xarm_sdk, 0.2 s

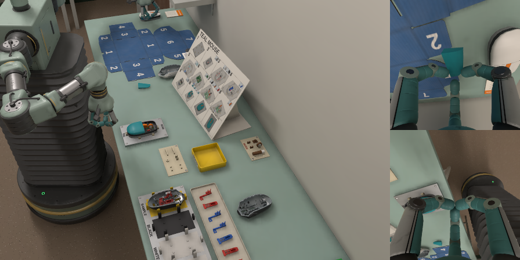R 373 -380 133, 0 0 -100, -87 50 0, 3, tips 0 -10 133, 8 5 133, -8 4 133. L 476 569 68, 19 1 -98, -55 83 -10, 21, tips 0 20 133, 17 -11 133, -13 -8 131. Base. Camera 685 -1476 1175, 2 71 -70, 100 -1 1
right.set_servo_cartesian([372.7, -379.6, 133.1, 179.8, 0.0, -119.8])
right.set_gripper_position(17)
right.move_thumb(0.0, -9.9, 132.8)
right.move_index(8.0, 4.7, 132.6)
right.move_middle(-7.9, 4.4, 132.5)
left.set_servo_cartesian([475.7, 568.9, 68.0, -174.3, 9.2, -145.6])
left.set_gripper_position(126)
left.move_thumb(0.0, 20.5, 132.8)
left.move_index(16.9, -10.6, 132.8)
left.move_middle(-13.0, -7.7, 131.1)
base.move(0.0, 0.0, 0.0)

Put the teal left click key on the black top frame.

right.set_servo_cartesian([373.1, -379.4, 132.9, 179.8, 0.0, -119.7])
right.set_gripper_position(18)
right.move_thumb(0.0, -9.8, 132.8)
right.move_index(7.8, 4.7, 132.6)
right.move_middle(-8.4, 4.5, 132.3)
left.set_servo_cartesian([466.0, 549.0, 79.2, -178.4, 8.0, -166.6])
left.set_gripper_position(107)
left.move_thumb(0.0, 18.6, 131.8)
left.move_index(15.5, -8.4, 131.5)
left.move_middle(-13.4, -7.2, 131.5)
base.move(0.0, -0.1, 0.0)
